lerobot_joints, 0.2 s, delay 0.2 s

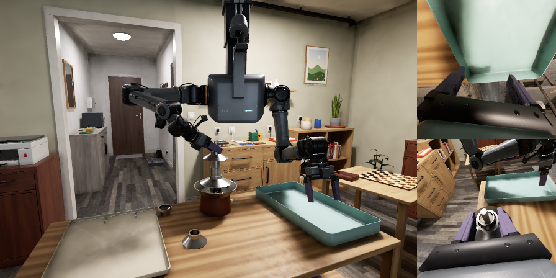R joints 90 63 -105 116 -46 45 -144, 342 -136 288, -40 75 -53, 88 47 0, 47. L joints 5 4 -1 108 3 -95 -2, 509 275 123, 31 6 -95, -2 100 5, 94. Torso joints 441. Base. Camera 1298 -196 473, -99 3 -14, 3 100 0
{"right_j1.pos": 90.2, "right_j2.pos": 62.7, "right_j3.pos": -105.2, "right_j4.pos": 116.4, "right_j5.pos": -46.2, "right_j6.pos": 44.7, "right_j7.pos": -143.9, "right_grip.pos": 50, "left_j1.pos": 5.0, "left_j2.pos": 3.7, "left_j3.pos": -0.6, "left_j4.pos": 108.0, "left_j5.pos": 2.9, "left_j6.pos": -95.2, "left_j7.pos": -1.6, "left_grip.pos": 100, "t1.pos": 440.6, "forward.pos": 0.0, "left.pos": 0.0, "turn_left.pos": 0.0}

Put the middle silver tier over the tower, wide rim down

{"right_j1.pos": 85.4, "right_j2.pos": 60.3, "right_j3.pos": -107.7, "right_j4.pos": 112.5, "right_j5.pos": -44.1, "right_j6.pos": 42.1, "right_j7.pos": -148.9, "right_grip.pos": 36, "left_j1.pos": 5.0, "left_j2.pos": 3.7, "left_j3.pos": -0.6, "left_j4.pos": 107.9, "left_j5.pos": 2.9, "left_j6.pos": -95.1, "left_j7.pos": -1.6, "left_grip.pos": 100, "t1.pos": 440.7, "forward.pos": 0.0, "left.pos": 0.0, "turn_left.pos": 0.0}
